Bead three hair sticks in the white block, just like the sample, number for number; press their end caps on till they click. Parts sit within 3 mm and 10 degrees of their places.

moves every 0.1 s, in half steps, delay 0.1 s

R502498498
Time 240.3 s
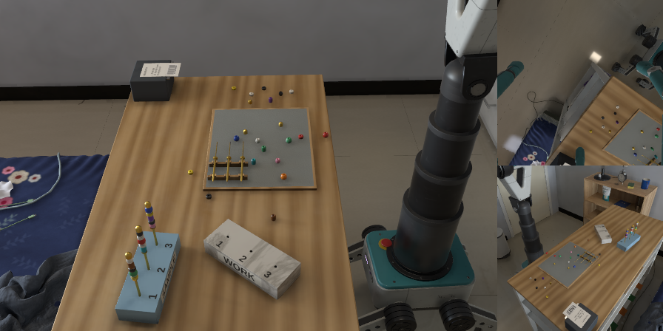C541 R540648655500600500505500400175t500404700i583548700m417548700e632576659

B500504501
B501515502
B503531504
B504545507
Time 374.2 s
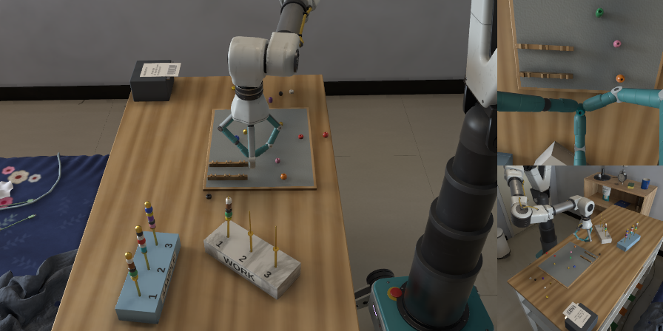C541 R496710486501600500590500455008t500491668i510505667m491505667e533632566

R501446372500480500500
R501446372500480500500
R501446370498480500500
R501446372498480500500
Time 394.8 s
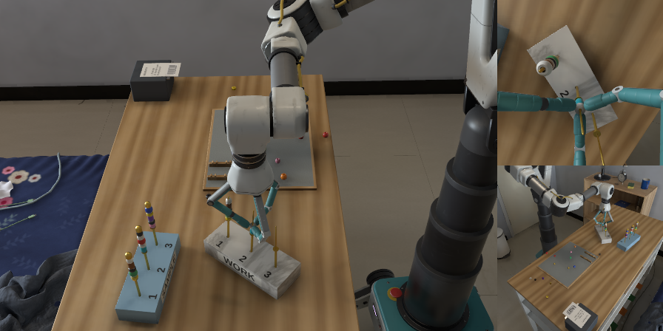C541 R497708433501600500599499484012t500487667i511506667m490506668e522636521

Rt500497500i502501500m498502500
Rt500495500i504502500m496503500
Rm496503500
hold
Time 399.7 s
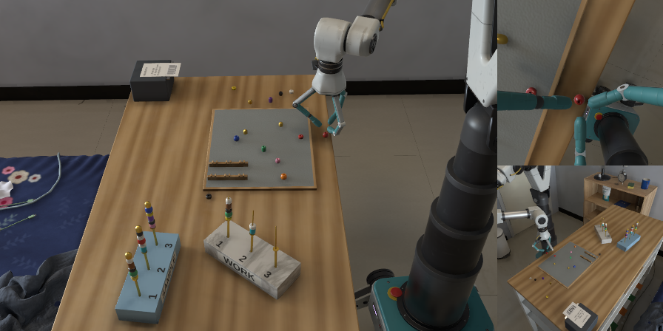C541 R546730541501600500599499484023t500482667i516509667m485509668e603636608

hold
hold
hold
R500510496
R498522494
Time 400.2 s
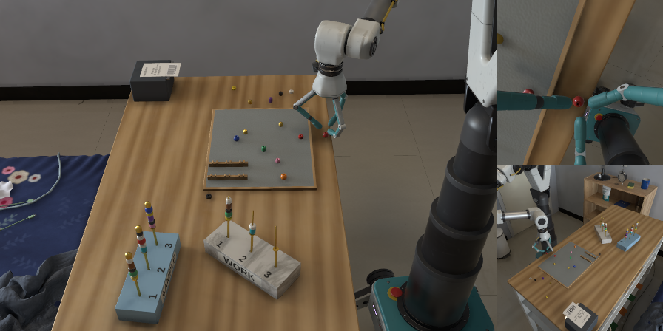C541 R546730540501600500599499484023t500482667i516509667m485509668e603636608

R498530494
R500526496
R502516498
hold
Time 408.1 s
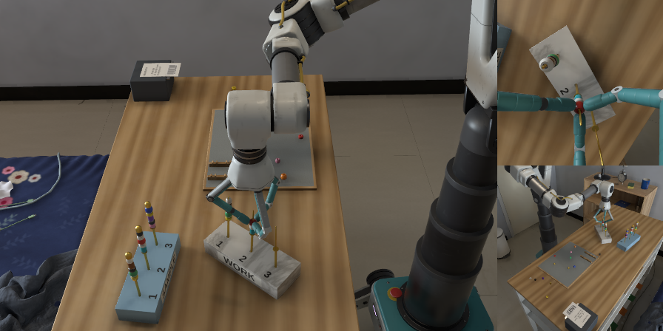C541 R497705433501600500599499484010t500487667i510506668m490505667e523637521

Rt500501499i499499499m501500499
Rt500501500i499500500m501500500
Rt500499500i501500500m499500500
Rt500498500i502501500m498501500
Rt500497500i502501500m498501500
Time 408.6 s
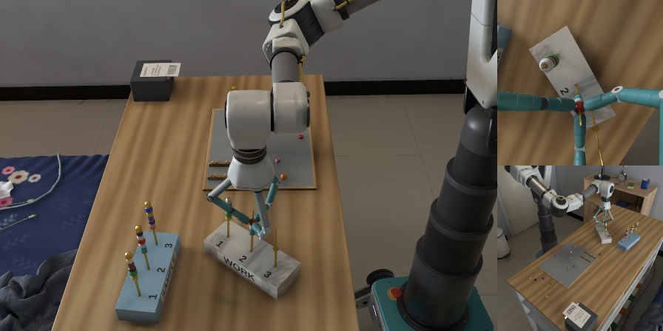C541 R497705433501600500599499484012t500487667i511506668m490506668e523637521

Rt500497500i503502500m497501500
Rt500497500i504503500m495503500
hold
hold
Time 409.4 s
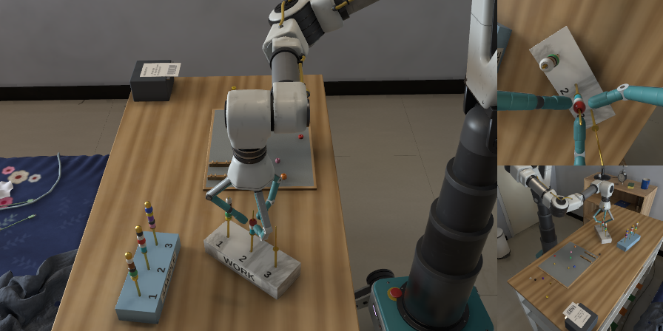C541 R497703433501600500599499484023t500482667i516509668m484509668e523637521

R502396498
R502374498e468418502
R502362498e458380506
R502364504e462376510
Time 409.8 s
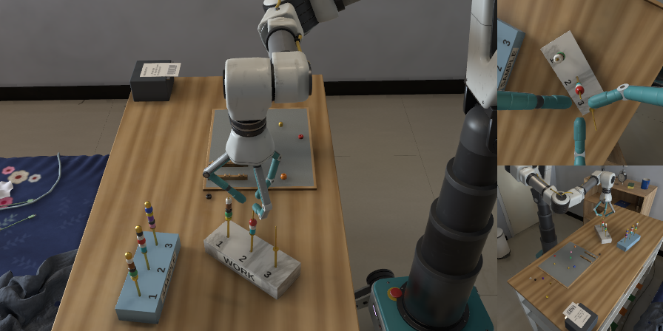C541 R497684433500600500599500484024t500481668i516509668m484509668e518624522

R506380516e472388520
R510408536e484412540
R514448568500504500500e496448574
R520488596500506498500e508484598
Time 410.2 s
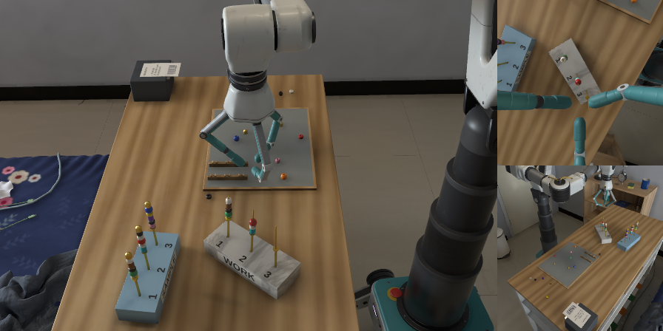C541 R498667438500600500599500484024t500481668i516509668m484509668e514608528

R522518616500508498500
R523534624
R525540626502506500500
R525542628502506500500
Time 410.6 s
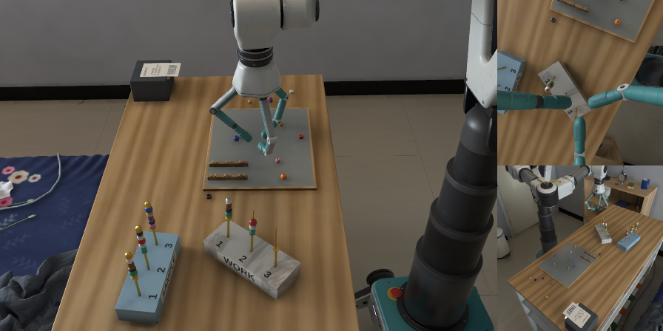C541 R502671459500600499598500480024t500481668i516509668m484509668e519610549

R527542626502506500500
R525542626502506498500
R525540626502506498500
R525540628502506498500
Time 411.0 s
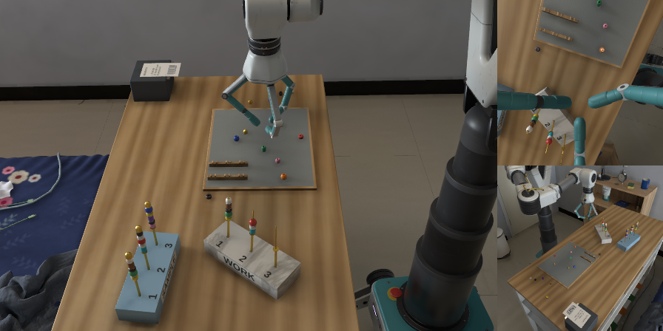C541 R506679482500600500597500476024t500481668i516509668m484509668e529614570

R525540628500506500500
R525542626500506500500
R525540626500506500500
R525540626502506500500
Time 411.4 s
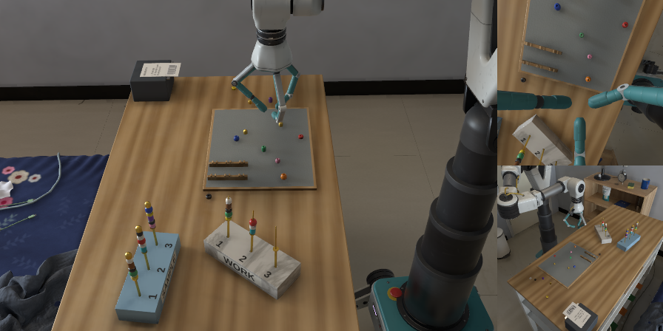C541 R509686504500600499596499473024t500481668i516509668m484509668e544614589

R525540626502506500500
R525540628502506500500
R523540628502506500500
R523540628500506500500
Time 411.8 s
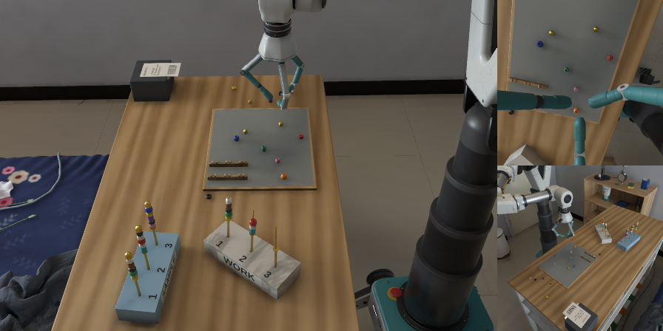C541 R513694527501600500595499469024t500481668i516509668m484509668e562611603

R525540626500506500500
R525540628500506500500
R525540628502506502500
R525540628502506502500
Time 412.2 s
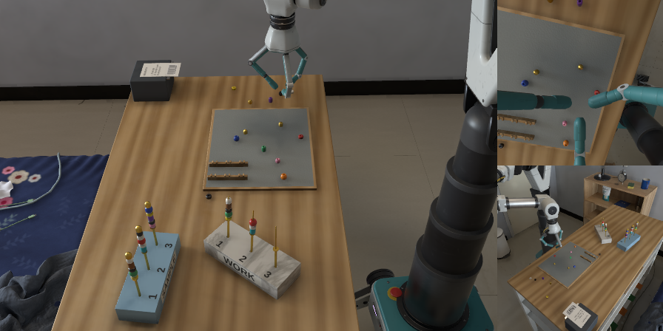C541 R517701549501600500594499466024t500481668i516509668m484509668e579605612

R525540626502506500500
R525540626500506500500
R523540628500506500500
R523542628500506502500
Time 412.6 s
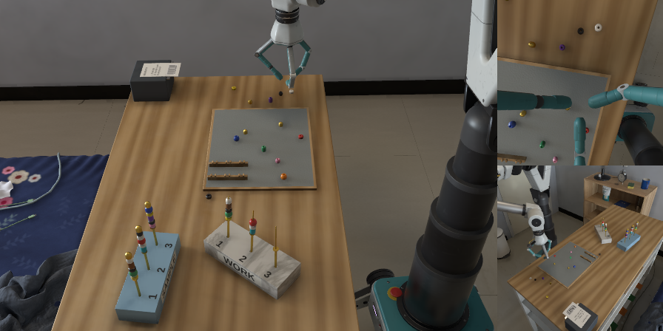C541 R521709572501600500593499463024t500481668i516509668m484509668e592599616

R523546624502506502500
R522558610502506500500
R516576582
R510586552
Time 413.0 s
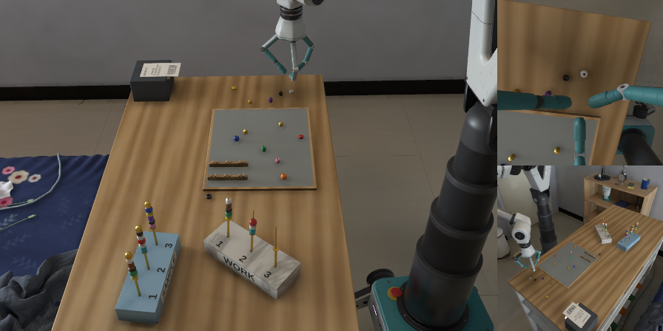C541 R524719591501600500591499459024t500481668i516509668m484509668e597596616

R508582524
R504560506
R504532498
hold
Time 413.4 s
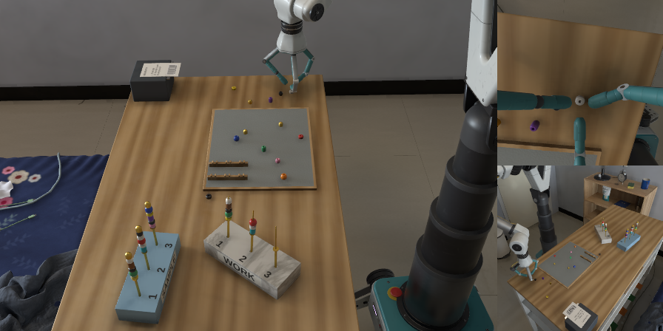C541 R525731595501600500591499459024t500481668i516509668m484509668e593601616

hold
R502496498
hold
R502500498
R500512498
R502524498
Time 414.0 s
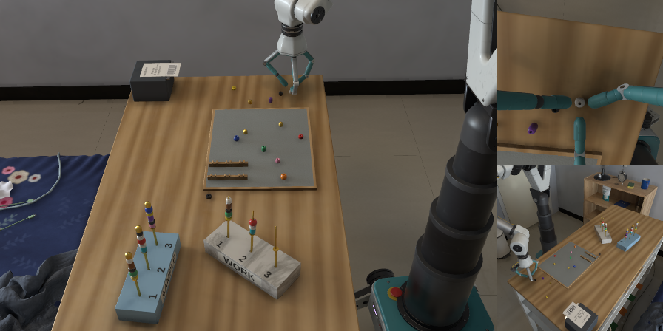C541 R525732595501600500591499459024t500481668i516509668m484509668e593601616

R502528498
R502524498
hold
hold
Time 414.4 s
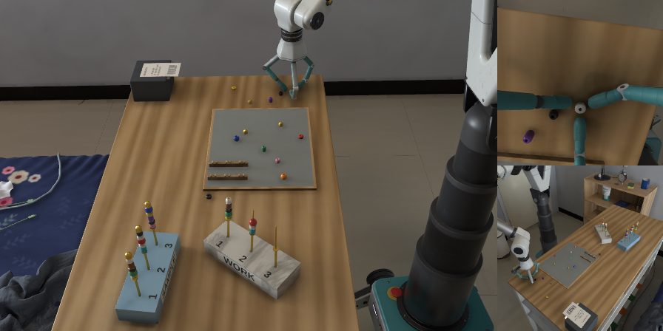C541 R525736595501600500591499459024t500482668i516509668m484509668e591603615

hold
Rt500504500i496498500m504498500
Rt500505500i495497500
Rm505498500
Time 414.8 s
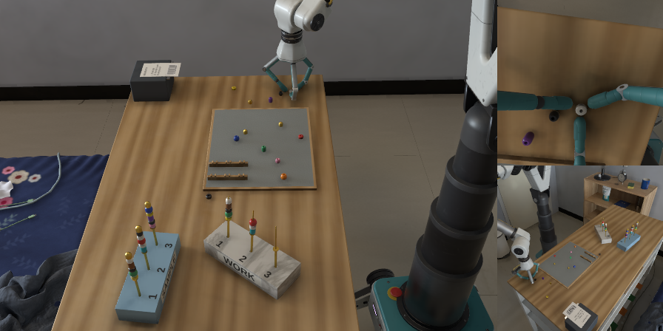C541 R524737595501600500591500459017t500485667i513507668m486508668e591603615

R504500498t500504501i495497500m504498500
Rt500504501i495497500m504498500
Rt500504501m504497500
Rt500500499i498499498m502499498
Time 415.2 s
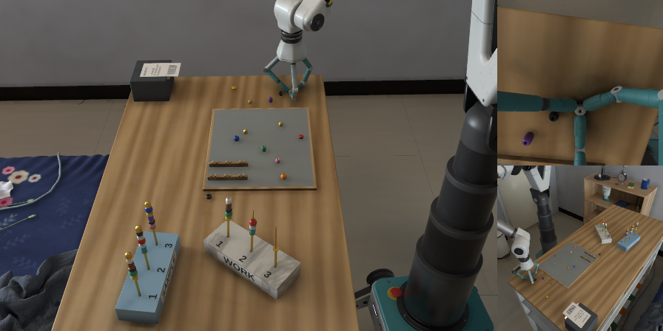C541 R525737595501600500591500459009t500489668i509505669m489506668e591603615

Rt500501498i497499497m503498497
R504500498
R502496498t500501500
R502486492i498499499m503499499
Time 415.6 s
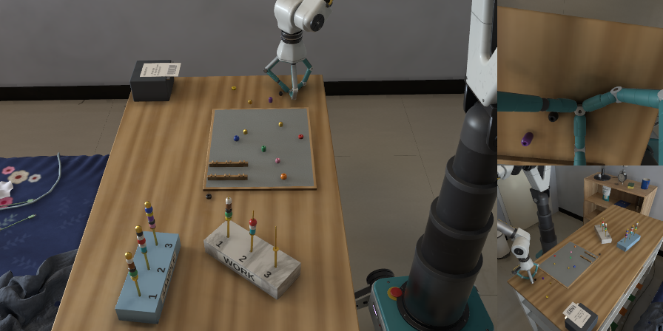C541 R525737595501600500591499459009t500489666i509505667m490506667e591603615

R498470476
R494456450t500502499
R488452416500496502500
R484456390500494500500
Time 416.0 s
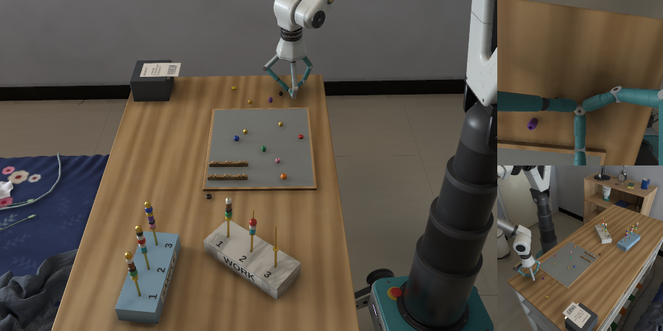C541 R524731588500600500592500460010t500489667i509505667m490506667e591602615

R482462376500494500500
R480464374500494500500
R481464372500494500500e450526484
R481464372500494500500
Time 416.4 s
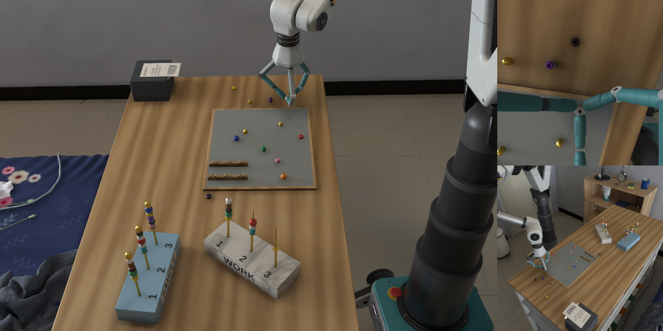C541 R520725567500600500593500463009t500489667i509505667m490506667e585607613

R479464372500494500500
R481464374500494498500
R481464372498494500500
R481464372498494500500
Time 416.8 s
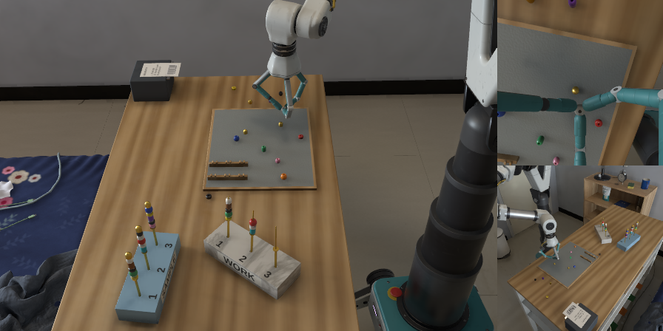C541 R516719545501600500594500467009t500489667i509505667m490506667e573613608

R481464372500494500500
R481464374500494500500
R481464372500494500500
R481464372500494500500e418528434
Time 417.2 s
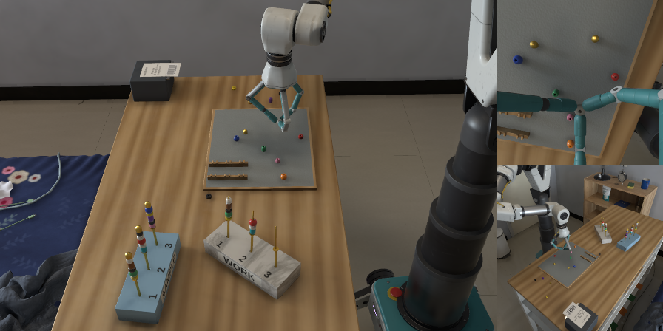C541 R513713523500600500595500470009t500489667i509505667m490506667e559620599

R481464372500494500500e416524426
R481464372500494500500e418518422
R481466372500494500500
R481464374500494500500
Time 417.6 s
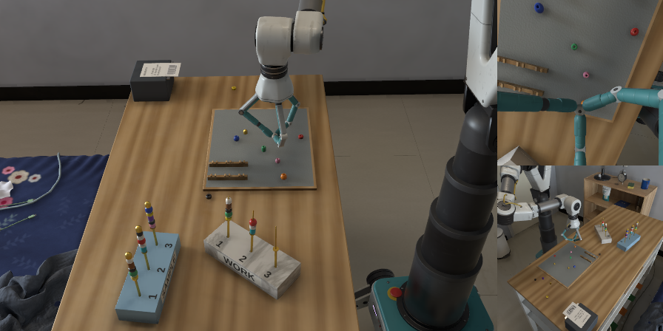C541 R509708501501600500596500474009t500489667i509505667m490506667e544625584

R481464374500494500500
R481464374500494500500
R481464372
R481464372498494502500
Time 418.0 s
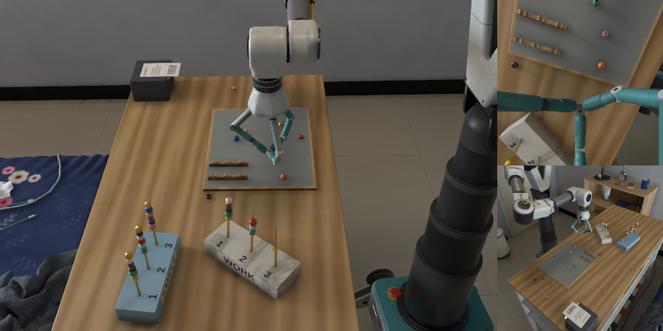C541 R506702479501600500597499477009t500489667i509505667m490506667e531627566

R481464372498494502500
R481464374498494502500
R481464374500494500500
R483466376500494500500i498500500m502498499
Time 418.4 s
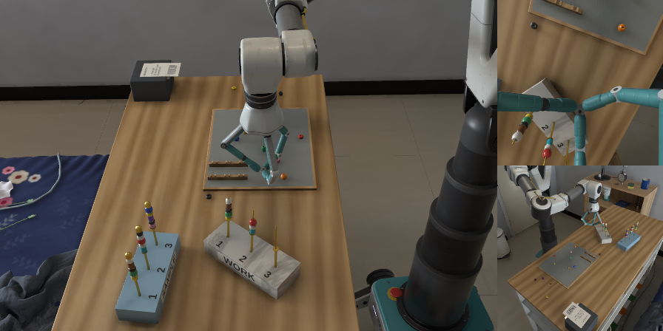C541 R502696457501600500598499480009t500489667i509505667m490506667e522626546

R486468382500494500500
R486472396500494502500
R490478416
R492486436
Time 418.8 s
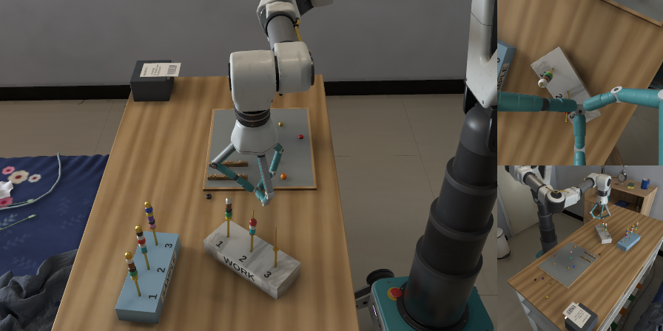C541 R499691439501600501599499484010t500489667i510506668m489506667e518624528

R494498454
R496504468
R500506482
hold
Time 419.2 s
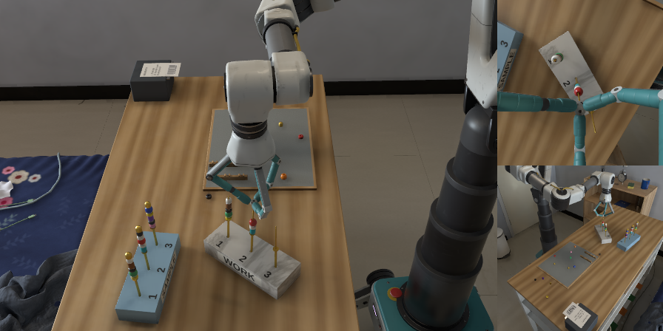C541 R498691432500600500599500484010t500489667i510506668m489506667e518624522

hold
hold
hold
R502502500
R500506502
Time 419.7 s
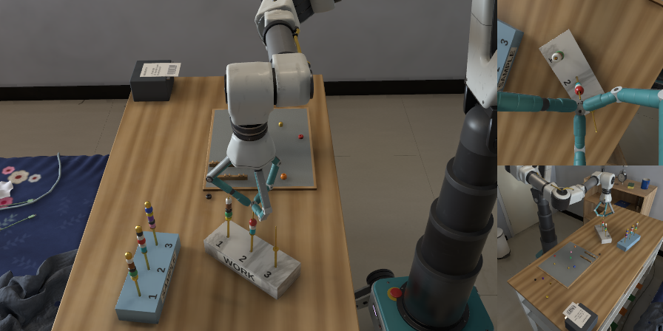C541 R498692432500600500599500484010t500489667i510506668m489506667e518624522

R500510504
R500512504i497499498
R502512502
R502510502
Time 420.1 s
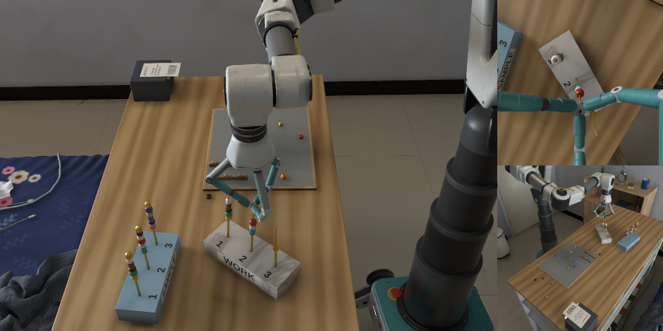C541 R497694433500600500599500484010t500489667i509506668m489506667e518625522

R502510500
R502508500
R502508498
R502506498
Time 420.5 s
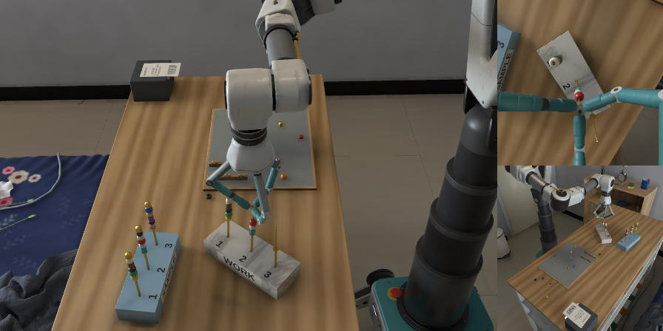C541 R497696434500600500599500484010t500489667i509505667m489506667e518626523

R502508498
R502508498
R502510498
R502512498
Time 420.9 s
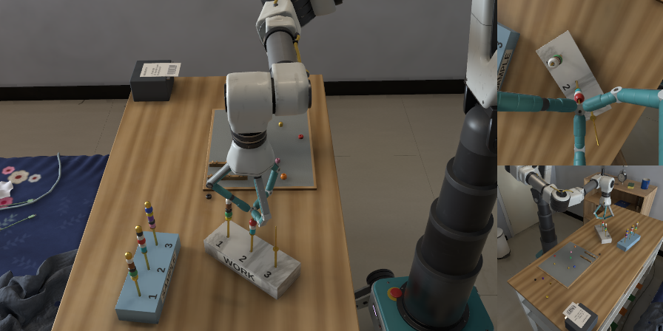C541 R497697433500600500599500484010t500489667i509505667m489506667e519627523

R502512498i498499499m503500499
R502512498
R502512498
R502512498
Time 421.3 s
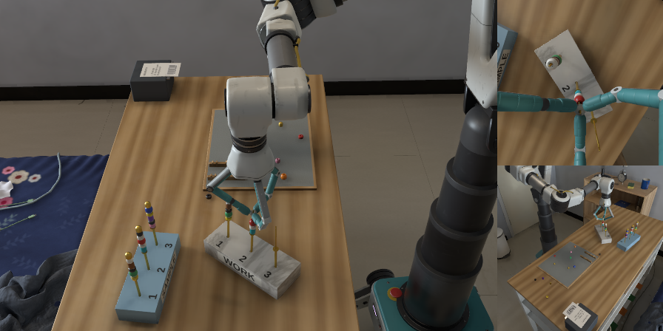C541 R497700433500600500599500484010t500489667i509505667m490506667e519628522

R502512498e500500500
R502512498
hold
hold
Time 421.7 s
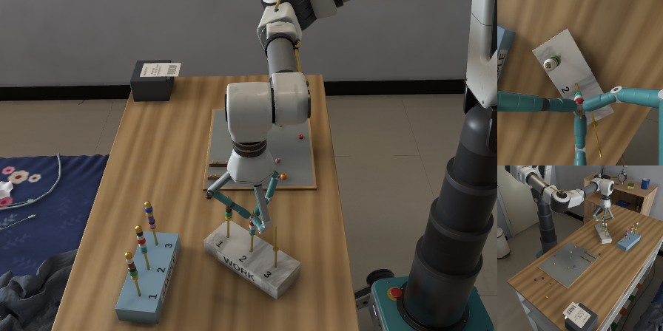C541 R497702433500600500599500484010t500489667i509505667m490507667e519628522

hold
R502498500m502498499
Rt500501500i499500500m501499500
Rt500499500i501500500m500501500
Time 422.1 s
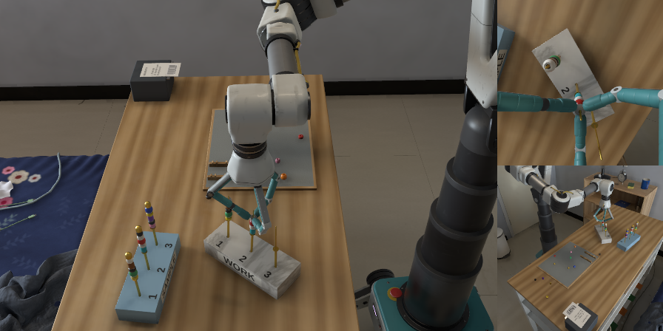C541 R497702433500600500599500484010t500489667i509505667m489506668e519628523

R502498498m499501500
Rt500498500i502501500m499501500
Rt500497500m498501500
Rt500496500i503502500m497502500
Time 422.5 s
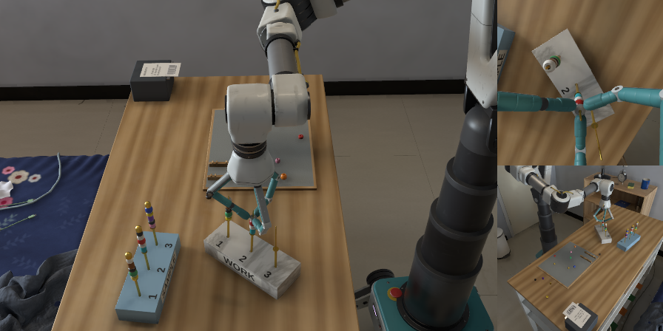C541 R497702433500600500599500484014t500487667i511506668m488507668e519628523

Rt500496501i504503500m496502500
Rt500497501
hold
Rt500499500
R502482498
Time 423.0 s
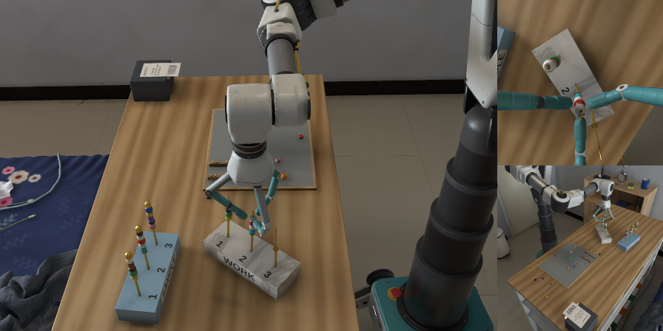C541 R497702433500600500599500484023t500482668i515509668m484509668e519628522

R502456498
R502422500
R502396504
R506392522
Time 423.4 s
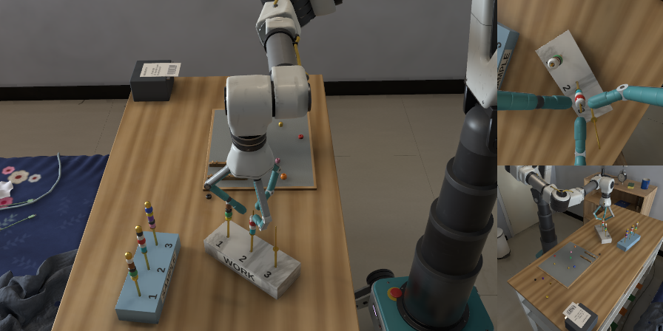C541 R497694433500600500599500484023t500482668i515509668m484510668e518623523

R508406548
R512436580
R514466608
R517484622
